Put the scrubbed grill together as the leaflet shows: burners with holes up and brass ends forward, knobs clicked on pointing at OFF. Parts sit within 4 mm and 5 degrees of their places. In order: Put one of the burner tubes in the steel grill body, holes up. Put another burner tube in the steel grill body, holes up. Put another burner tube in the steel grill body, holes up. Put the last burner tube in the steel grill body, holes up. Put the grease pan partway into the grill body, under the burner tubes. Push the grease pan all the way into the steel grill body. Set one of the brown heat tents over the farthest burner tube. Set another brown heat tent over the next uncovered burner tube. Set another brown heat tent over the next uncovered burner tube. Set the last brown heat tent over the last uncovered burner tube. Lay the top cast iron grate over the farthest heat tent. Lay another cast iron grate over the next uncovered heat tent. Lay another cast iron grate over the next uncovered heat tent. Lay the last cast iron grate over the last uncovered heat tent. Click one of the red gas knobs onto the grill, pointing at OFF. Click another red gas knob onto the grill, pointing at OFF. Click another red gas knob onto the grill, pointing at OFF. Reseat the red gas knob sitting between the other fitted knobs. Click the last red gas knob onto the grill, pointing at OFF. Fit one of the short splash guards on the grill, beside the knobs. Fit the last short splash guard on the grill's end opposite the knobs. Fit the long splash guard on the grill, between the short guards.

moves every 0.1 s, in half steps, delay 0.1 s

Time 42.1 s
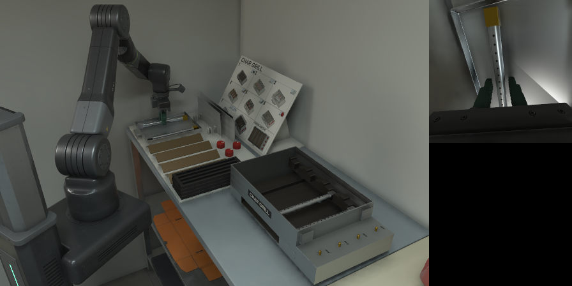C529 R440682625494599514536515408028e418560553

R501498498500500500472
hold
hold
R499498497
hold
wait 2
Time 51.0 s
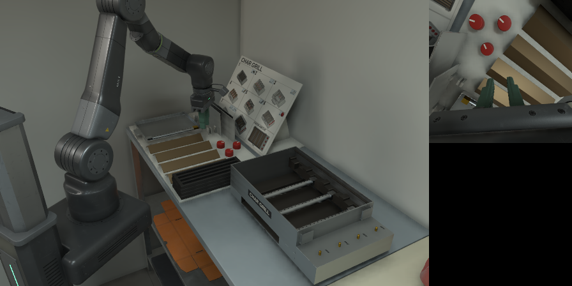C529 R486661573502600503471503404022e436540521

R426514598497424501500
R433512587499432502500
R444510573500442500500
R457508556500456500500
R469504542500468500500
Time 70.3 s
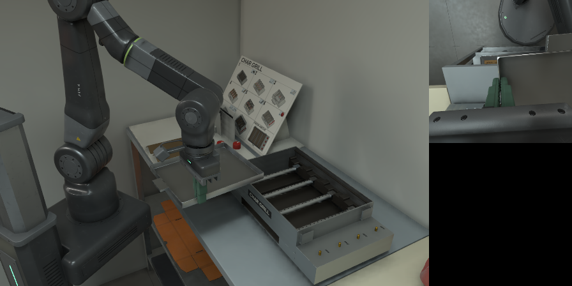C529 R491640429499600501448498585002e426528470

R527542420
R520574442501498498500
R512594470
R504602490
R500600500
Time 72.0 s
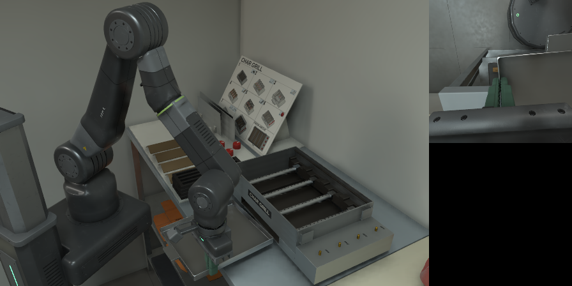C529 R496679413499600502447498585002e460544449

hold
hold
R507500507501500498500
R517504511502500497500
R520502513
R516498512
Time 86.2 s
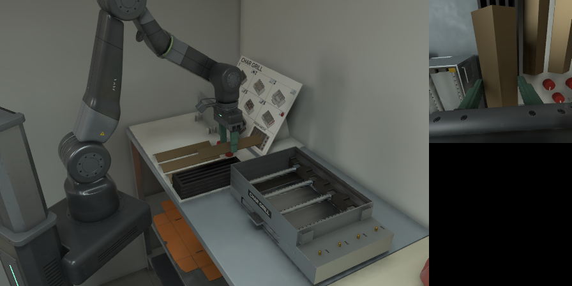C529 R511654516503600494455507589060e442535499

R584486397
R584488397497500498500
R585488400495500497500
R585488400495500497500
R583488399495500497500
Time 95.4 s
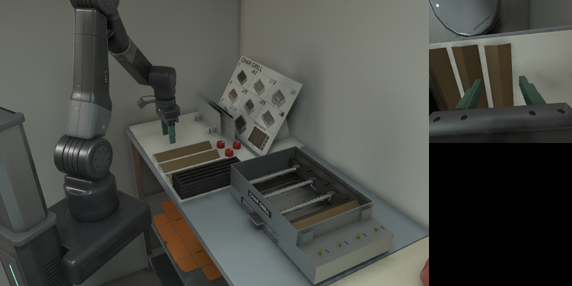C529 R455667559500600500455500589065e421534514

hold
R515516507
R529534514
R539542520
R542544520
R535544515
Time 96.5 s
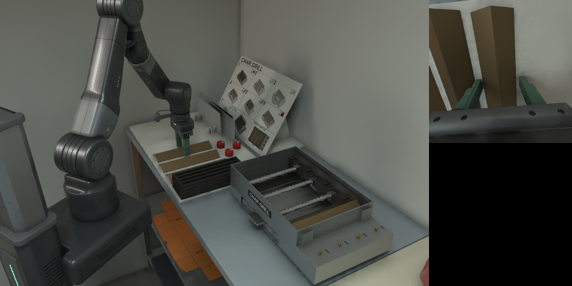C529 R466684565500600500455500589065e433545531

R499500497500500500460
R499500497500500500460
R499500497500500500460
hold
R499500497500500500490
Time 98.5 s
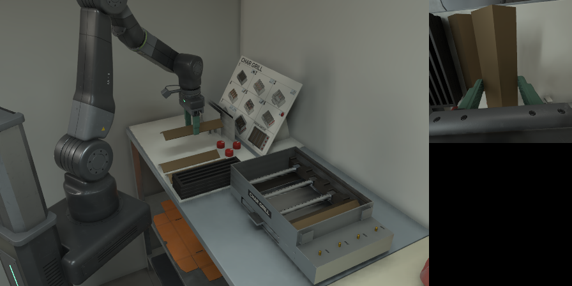C529 R480655550499600500455499589060e428533507

R586494405
R586496405
R586496405
R589496405
R589496405
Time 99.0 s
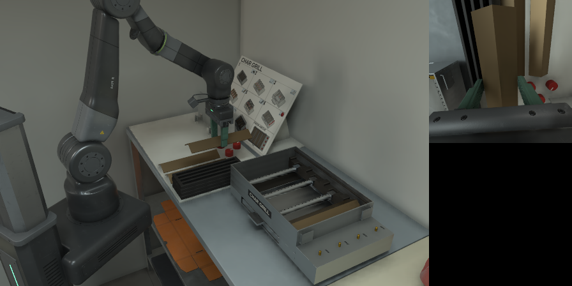C529 R504653525499600500455499589060e438534499

R586496405
R586496405
R586496405
R586496405
R586496405
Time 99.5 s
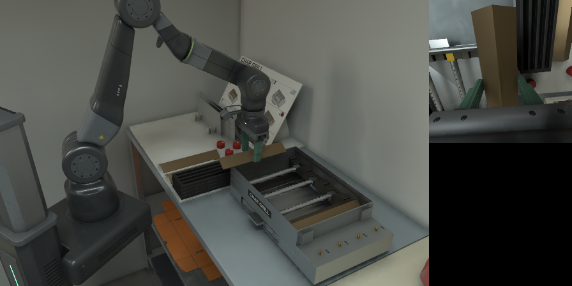C529 R528652499499600500455499589060e452538492

R585496407
R585496407
R583496411
R572500420
R559504433
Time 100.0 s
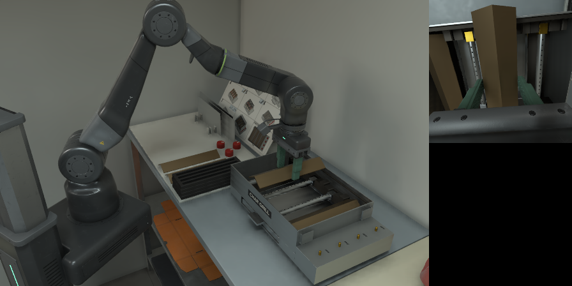C529 R552651474499600500455499589060e469546483

R543510451
R528516468
R512512484
hold
hold
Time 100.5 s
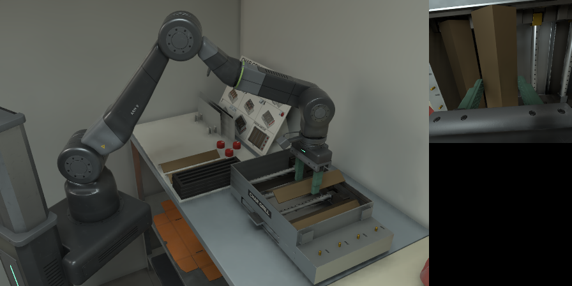C529 R561654464500600500455500589060e479554478

hold
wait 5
R496518500
R494538501
R497544501
R499538502
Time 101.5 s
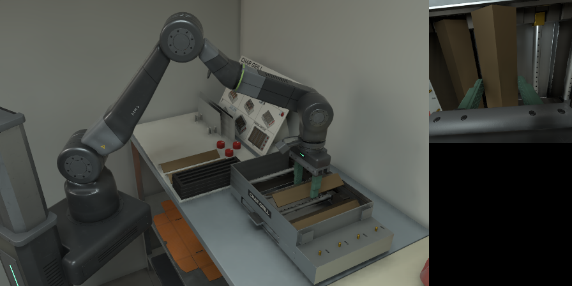C529 R560659464499600500455500589060e480555478

R497534501
R497526501
R498514499
hold
hold
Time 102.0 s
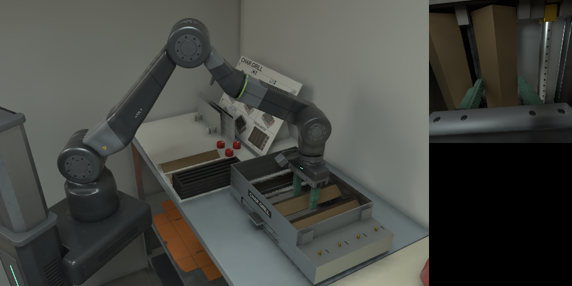C529 R561667464500600500455500589060e484558478

hold
R496500500501500498510
R496500500501500498507
hold
hold
hold
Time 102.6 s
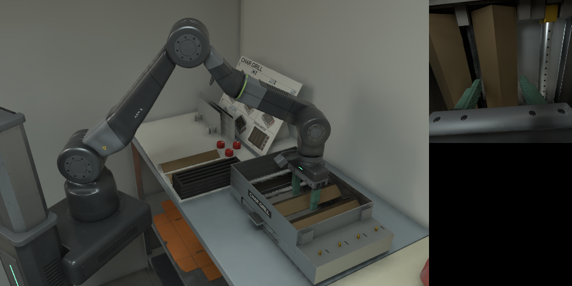C529 R560667464500600500455500589067e484558478

hold
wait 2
R499468502
R496440502
R484422511
R466424523
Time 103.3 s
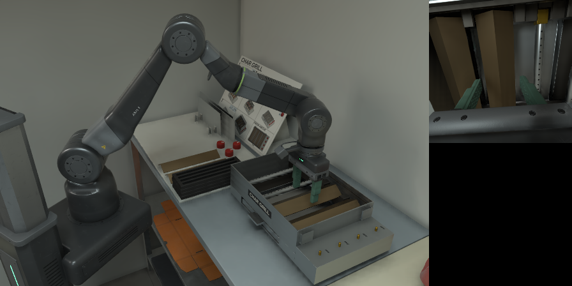C529 R560659465500600500455500589067e481555478

R437448547
R411476569
R400494579
R398502578
R398504578
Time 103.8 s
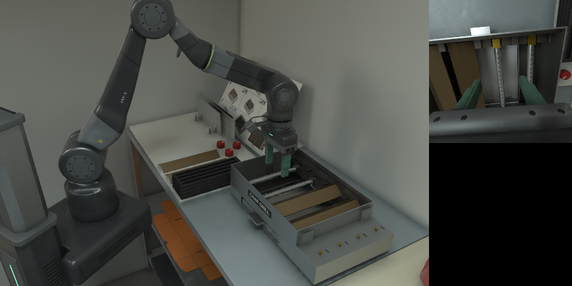C529 R539650481501600500455500589067e463542484

R398504578
R398504578
R398504578
R400504579
R399504580
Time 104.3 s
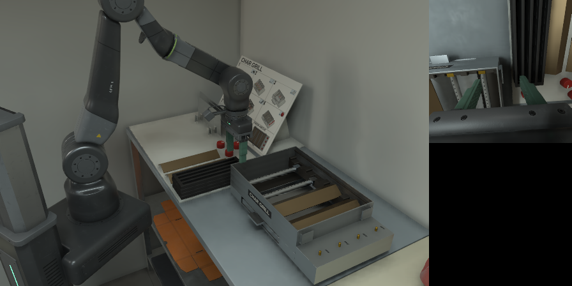C529 R512651503501600500455500589067e443534490

R397504579
R398504578
R400504579
R400506579
R401512577
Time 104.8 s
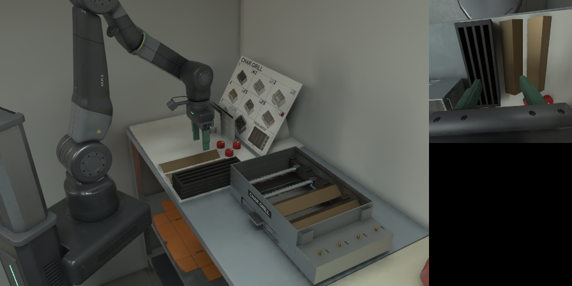C529 R484653524501600500455501589067e427530493

R408518574
R424534563
R442548546
R466550528501500503500
R487544513
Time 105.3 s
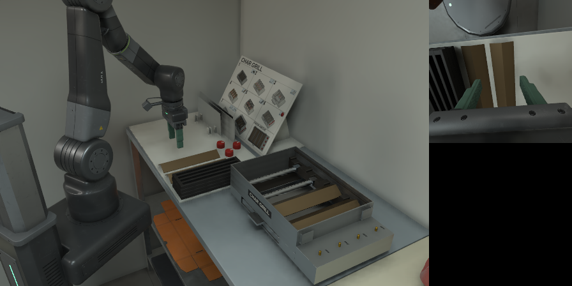C529 R463662541501600500455501589067e421530500

R498526503
R500508500
hold
hold
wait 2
R501500498
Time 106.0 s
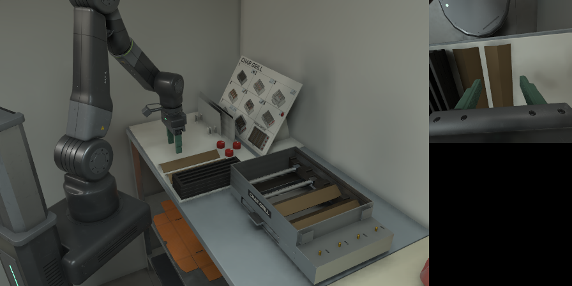C529 R462667542500600500455500589067e424532506

hold
hold
hold
R515516507
R531532515
R539542520
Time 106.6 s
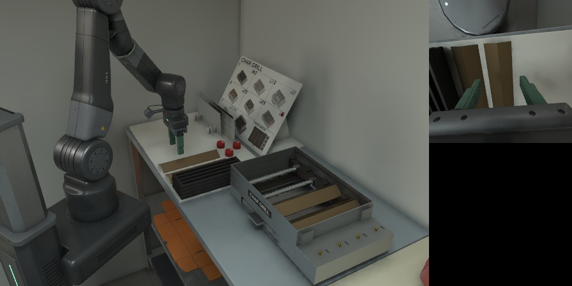C529 R465669543500600500455500589067e425533508

R541544521
R534544517
R523540512
R511534505
R503528499
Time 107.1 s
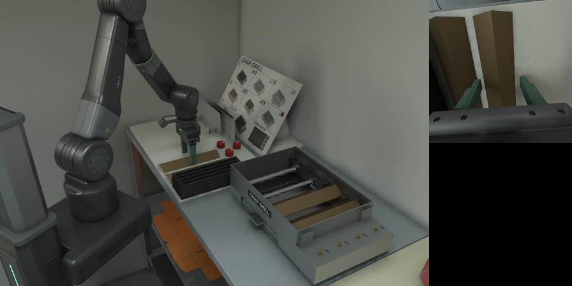C529 R474681548500600500455500589067e437541521

R498516499
R498504499
hold
R498500499500500500460
R498500499500500500460
R498500499500500500460
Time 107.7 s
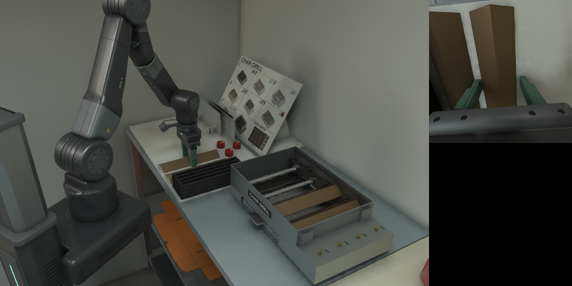C529 R474684548500600500455500589067e439543524

R499500497500500500460
R499500497500500500490
R498500499500500500490
R498500499500500500490
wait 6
R498472499
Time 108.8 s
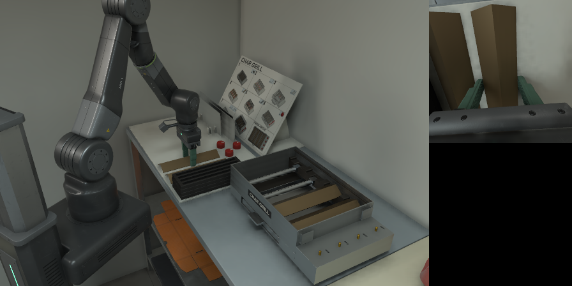C529 R474684548500600500455500589060e439543524

R498442499
R499414497
R504400493
R527402477
R552418455
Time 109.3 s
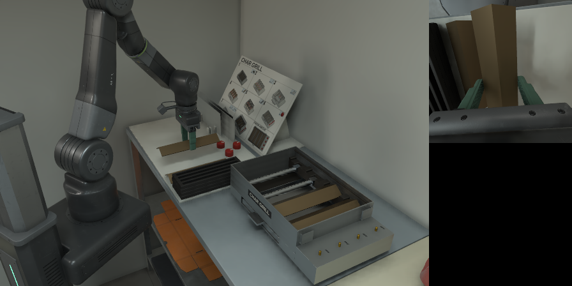C529 R475664546500600500455500589060e431535511

R575446438
R587470427
R592486423
R593492421
R593494421
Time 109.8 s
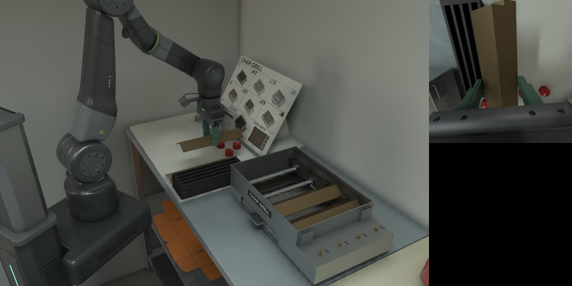C529 R497653528499600500455499589060e434532499

R593496421
R593496421
R593494421
R592494423
R592494423
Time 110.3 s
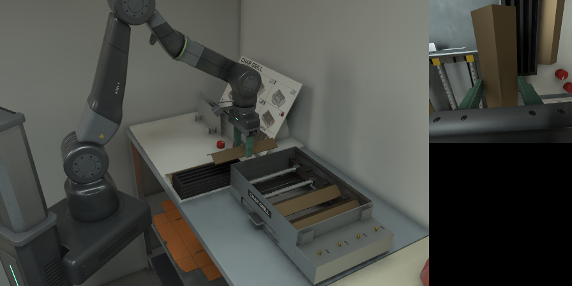C529 R523652507499600500455499589060e448536494

R590496422
R585496426
R574498436
R562504447
R546512461
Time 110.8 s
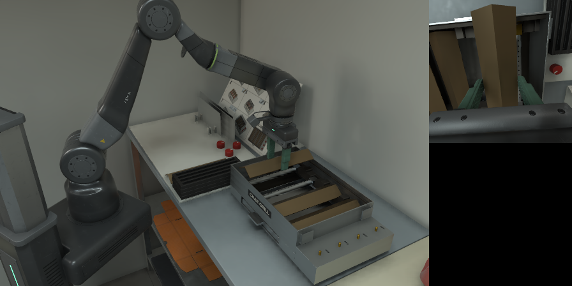C529 R546651487499600500455500589060e465544488

R529516473
R513510487
hold
hold
hold
hold
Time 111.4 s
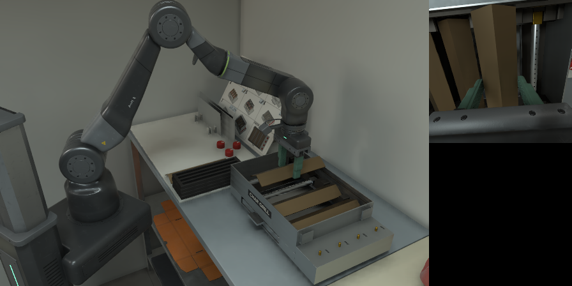C529 R552654483500600500455500589060e472548486

hold
R496496500
hold
R496496500
hold
R497498501
R497502501
R497518501
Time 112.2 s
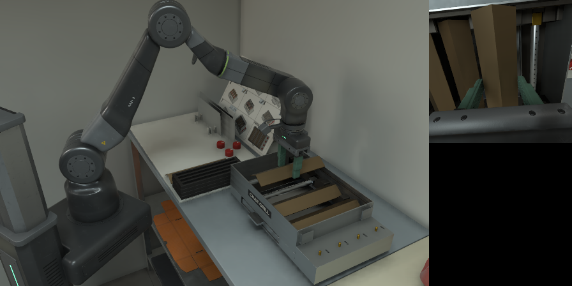C529 R551654483500600500455500589060e471548486

R497536501
R497544501
R498540499
R498534499
R496526500
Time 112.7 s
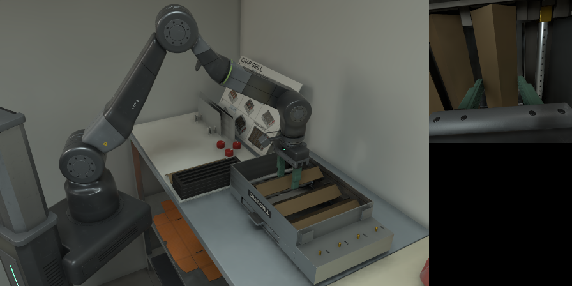C529 R552664483500600500455500589060e475551487

R496512500
R496502500
hold
R498498499
R498500499500500500510
R498500499500500500507
hold
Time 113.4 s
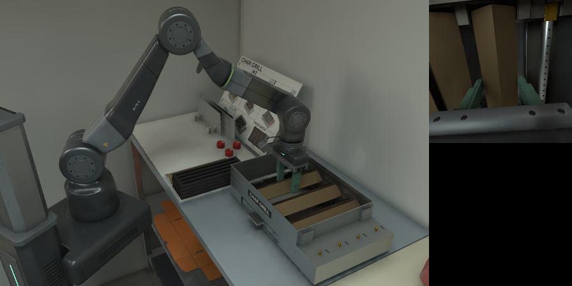C529 R551667483500600500455500589060e477553487

hold
R497498501
hold
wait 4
R497470501
R494442501
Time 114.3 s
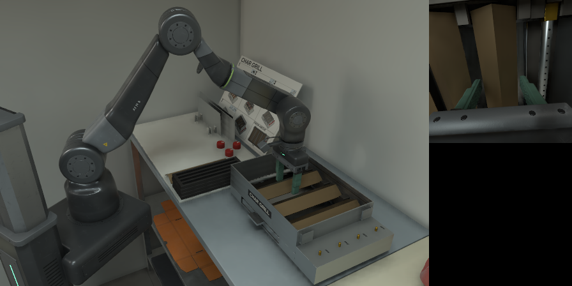C529 R551667483500600500455500589067e477553487

R485424505
R470424514
R436446533
R405476549
R391494556
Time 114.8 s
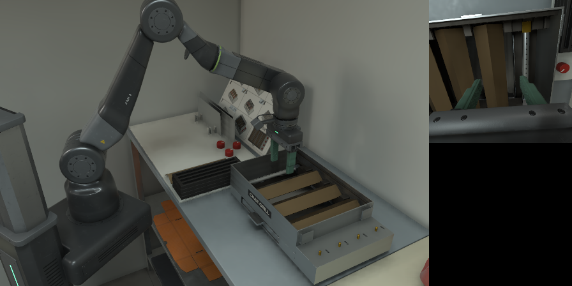C529 R544651487500600500455500589067e465544487

R391502556
R391506556
R391508556
R389506555
R389506555
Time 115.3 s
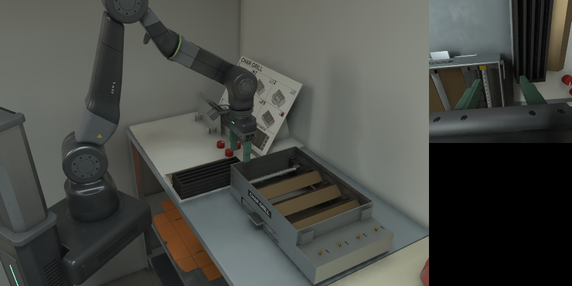C529 R514651502500600500455500589067e443534491

R391506556
R392508557
R394512556
R400522553
R418536543
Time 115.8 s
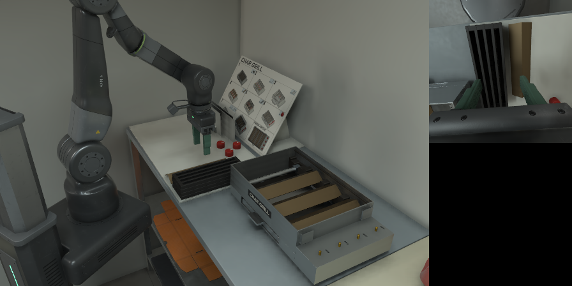C529 R484654518500600499455501589067e425529491

R442548532
R468550517
R487544509
R496524502
R497508501
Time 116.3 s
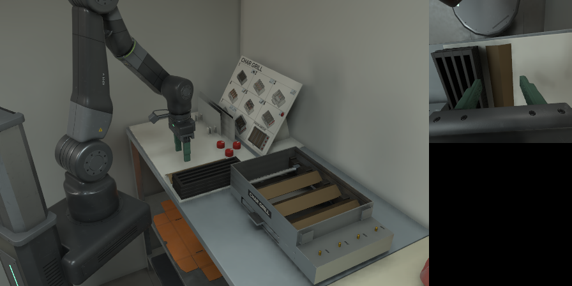C529 R471666525500600500455500589067e426531498

R498500499
hold
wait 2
R500500500
R502500501
hold
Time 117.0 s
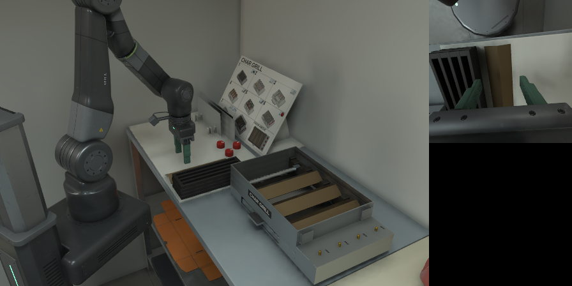C529 R470667525500600500455500589067e427531499

hold
hold
R521510508
R542520520
R552532526
R548542526
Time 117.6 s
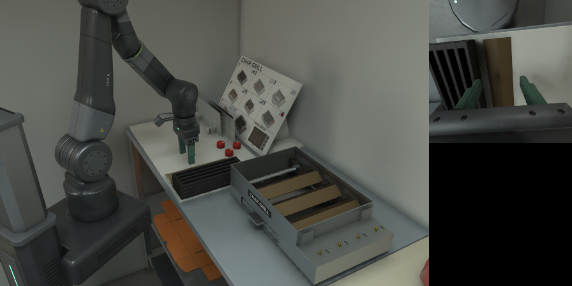C529 R475669527500600500455500589067e431533503

R528548515
R510548504
R498544499
R498536499
R498518499
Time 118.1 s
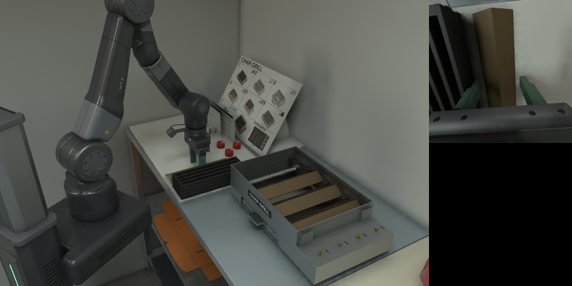C529 R482682531500600500455500589067e444541515

hold
hold
R498502499
hold
hold
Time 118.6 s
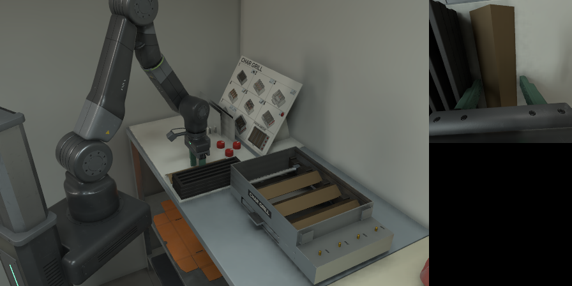C529 R482684531500600500455500589067e446542516

hold
R498498499500500500460
R498498499500500500460
R498500499500500500460
R500500500500500500490
R498500499500500500490
R498500499500500500490
hold
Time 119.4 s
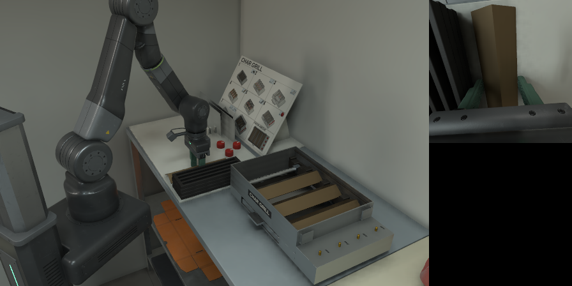C529 R482684531500600500455500589060e445542516

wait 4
R496470502
R497436505
R506410499
R522400488502500501500
R555414469503500502500
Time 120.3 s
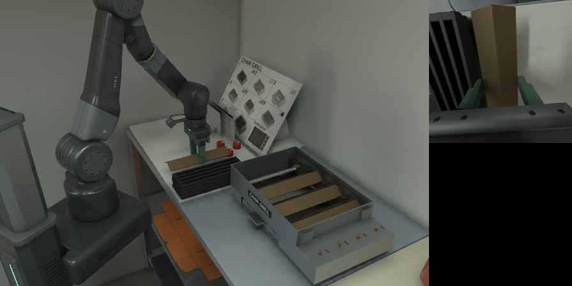C529 R483669531500600500455500589060e438536508

R586434455505500503500
R604454448507500504500
R608466446508500503500
R608470446506500502500
R606472444506500502500
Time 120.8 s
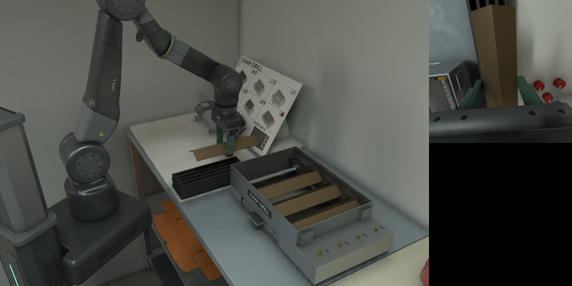C529 R509654518496600507455492589060e442534496

R606472444506500502500
R604474445505500503500
R592484452505500503500
R575498460506500502500
R550516473
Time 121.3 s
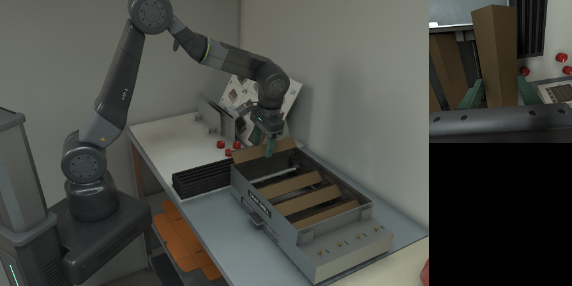C529 R537649504493599513455486588060e460541492

R527526484
R510518495
hold
hold
hold
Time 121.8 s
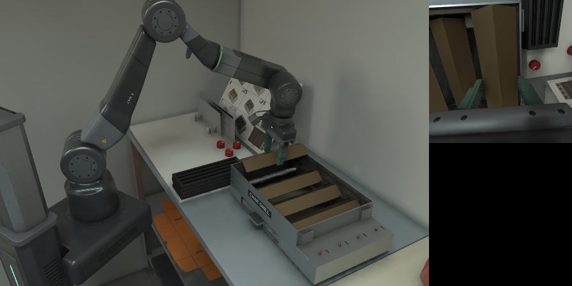C529 R543653501493599513455485588060e467546491

hold
hold
R496496500
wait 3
R497520498502500501500
R497542498
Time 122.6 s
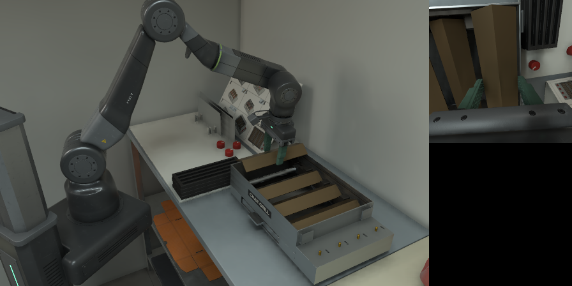C529 R542653501493599513456485588060e467546491

R498548499
R496544500
R496530500499500497500
R498518499498500496500
R498506499495500497500
